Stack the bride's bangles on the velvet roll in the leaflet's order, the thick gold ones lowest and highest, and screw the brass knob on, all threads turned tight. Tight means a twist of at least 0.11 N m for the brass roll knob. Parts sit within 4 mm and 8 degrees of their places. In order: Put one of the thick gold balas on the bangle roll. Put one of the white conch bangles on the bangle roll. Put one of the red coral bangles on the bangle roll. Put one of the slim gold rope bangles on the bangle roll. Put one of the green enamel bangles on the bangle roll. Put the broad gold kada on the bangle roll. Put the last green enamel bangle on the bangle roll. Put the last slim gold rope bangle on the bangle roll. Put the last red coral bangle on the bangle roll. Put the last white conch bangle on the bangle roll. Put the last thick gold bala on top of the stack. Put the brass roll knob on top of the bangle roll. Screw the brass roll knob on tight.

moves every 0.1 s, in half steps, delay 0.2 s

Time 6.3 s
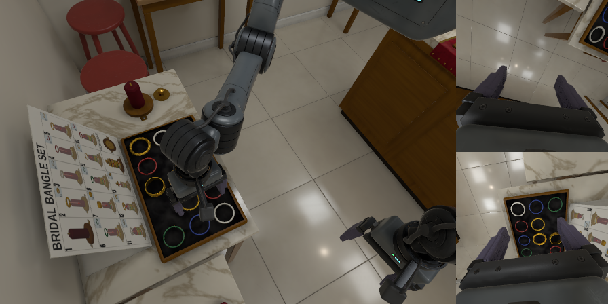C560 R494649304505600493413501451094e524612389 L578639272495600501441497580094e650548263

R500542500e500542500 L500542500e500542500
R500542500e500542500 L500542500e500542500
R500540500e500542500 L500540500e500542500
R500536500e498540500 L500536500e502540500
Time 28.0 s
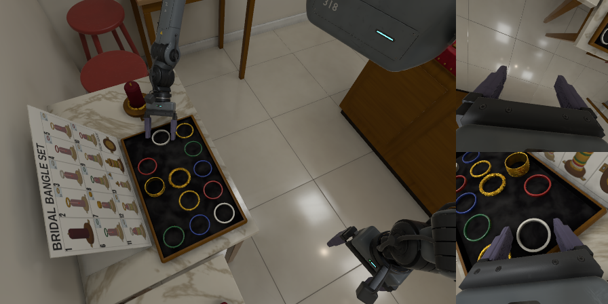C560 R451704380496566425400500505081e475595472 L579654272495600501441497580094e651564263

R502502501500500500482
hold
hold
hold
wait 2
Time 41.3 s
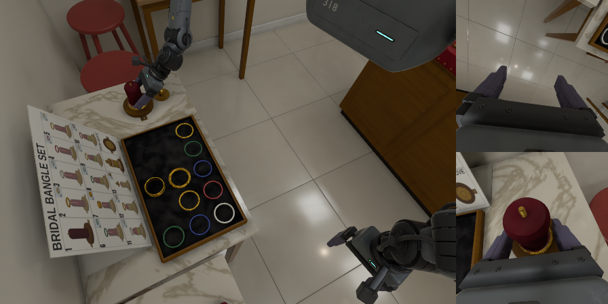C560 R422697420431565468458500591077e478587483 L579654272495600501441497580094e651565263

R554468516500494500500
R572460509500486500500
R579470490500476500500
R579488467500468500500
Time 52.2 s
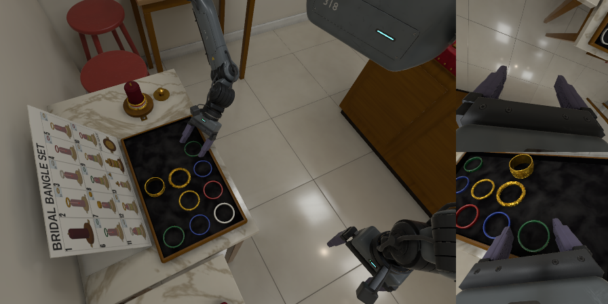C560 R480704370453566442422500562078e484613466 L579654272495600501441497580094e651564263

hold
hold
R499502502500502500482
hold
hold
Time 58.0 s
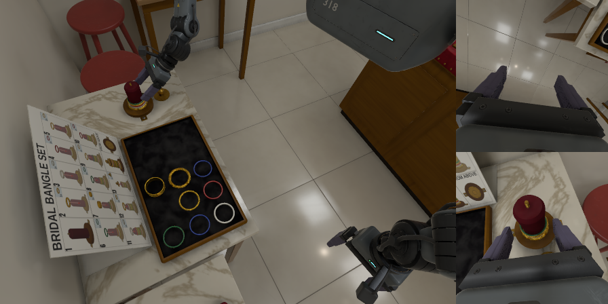C560 R433687423432567469458500591078e480577490 L579654272495600501441497580094e651564263

R536498410498486501500
R523510398498486501500
R518514395500484500500
R516514394500482500500
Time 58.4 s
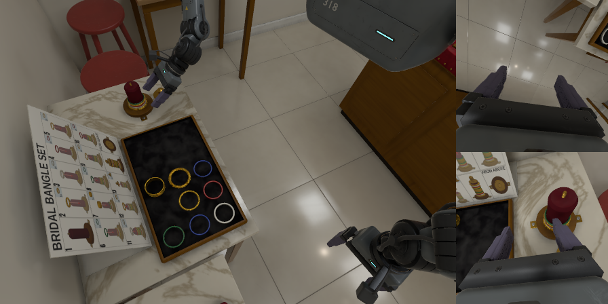C560 R442685406435566463451500587078e479583486 L579654272495600501441497580094e651565263

R517512397499480502500
R518512395499478502500e487542449
R518514395500478500500
R518512395498480499500
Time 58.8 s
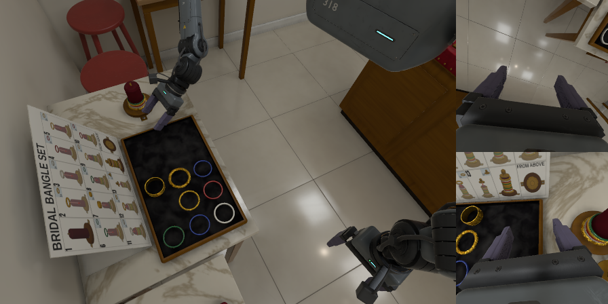C560 R446688383440565453438500579078e476594476 L579654272495600501441497580094e651564263

R519514397498480499500
R520514396500480500500
R517512397500482500500
R518512399500484500500
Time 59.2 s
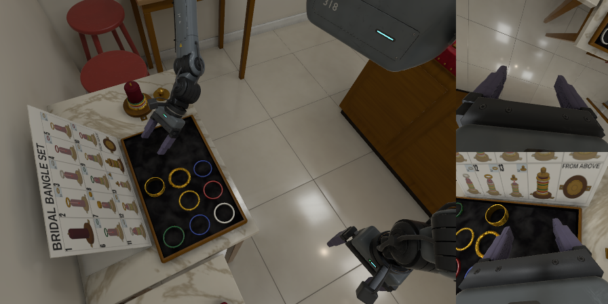C560 R449691360448565444427500568078e475603463 L579654272495600501441497580094e651564263

R517512405500488500500
R513510419498490499500
R509506442
R507504467500496500500
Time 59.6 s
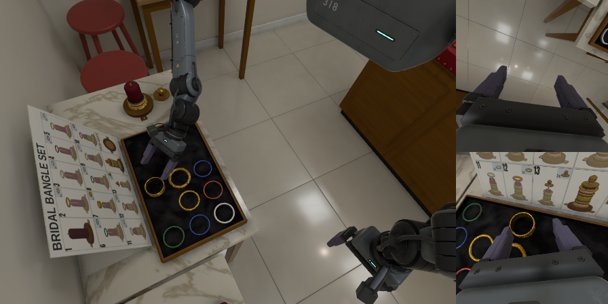C560 R453694339454565439420500560078e475610449 L579654272495600501441497580094e651564263

R504502486
hold
hold
hold
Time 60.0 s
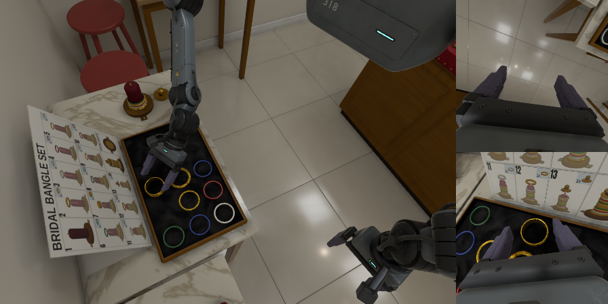C560 R454694334455565438419500559078e475611445 L579654272495600501441497580094e651564263

R496512493
R491524487
R491534487
R492538490
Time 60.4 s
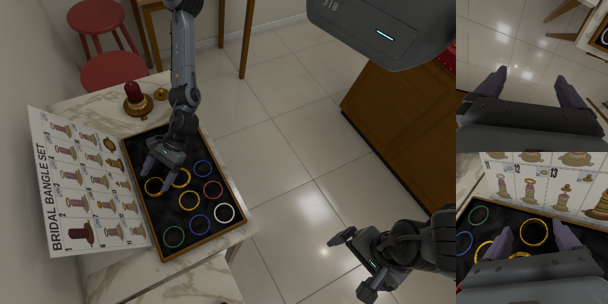C560 R453697333455565438419500559078e476613443 L579654272495600501441497580094e651564263

R495532495
R499520498
hold
hold
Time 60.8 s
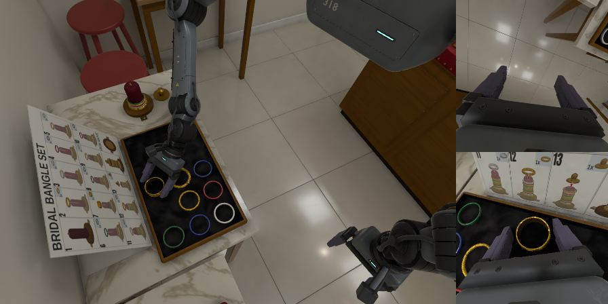C560 R452704332455564438419500559078e478616439 L579654272495600501441497580094e651564263

hold
hold
R502502501500500500482
hold
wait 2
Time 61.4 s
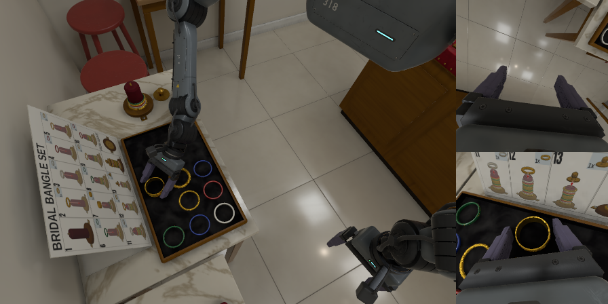C560 R452704331455564438419500559078e478616439 L579654272495600501441497580094e651564263

hold
hold
R501496502
R501486502500500500494
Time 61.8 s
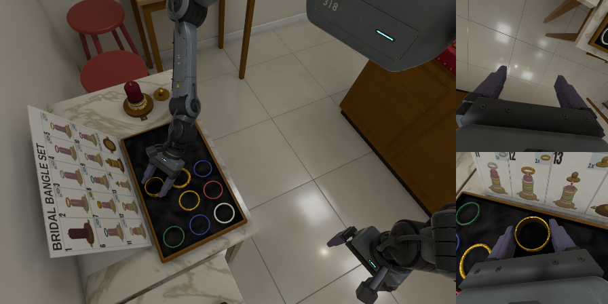C560 R452704331455564438419500559065e478616439 L578654272495600501441497580094e651564263

R497466505
R492446514500502500500
R484440537500504500500
R477448564500508500500
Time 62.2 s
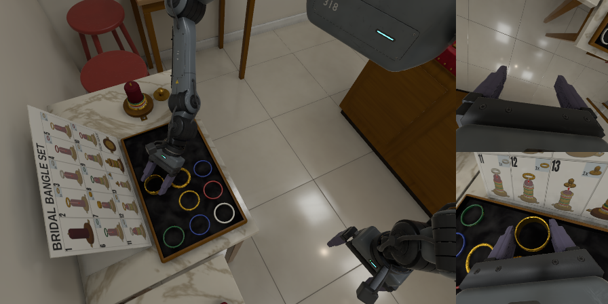C560 R451697333454564438420500560065e476612443 L579654272495600501441497580094e651564263

R472458583500512500500
R470464591500514500500e490452570
R467468595500516500500
R467470595500516500500
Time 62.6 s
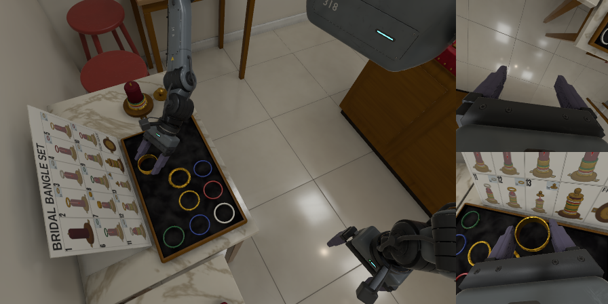C560 R445687350449564442425500566065e473603458 L579654272495600501441497580094e651564263

R467472595500518500500
R467472595500520500500
R467472593500520500500
R467472595500520500500
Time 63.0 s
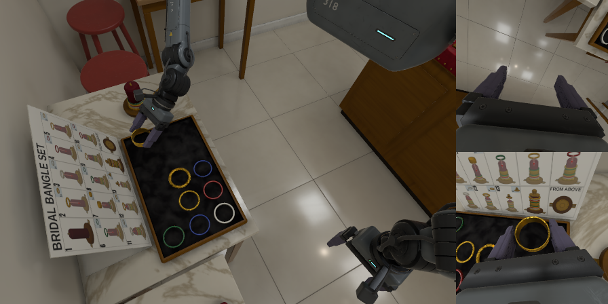C560 R438680371442564450435500576065e473593472 L579654272495600501441497580094e651564263

R467470595500520500500
R466472597500518500500
R467474595500518500500
R466478597500516500500
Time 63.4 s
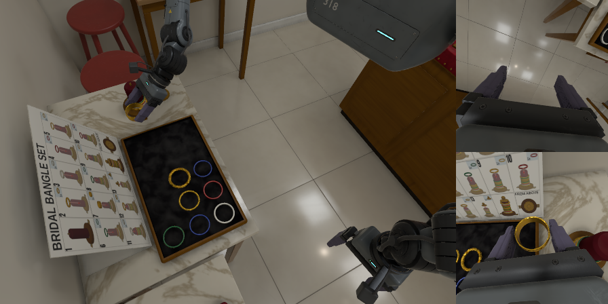C560 R431674392436564459446500584065e476581483 L579654272495600501441497580094e651564263

R467486593500514500500
R470492589500512500500
R477496572502510501500
R482500551
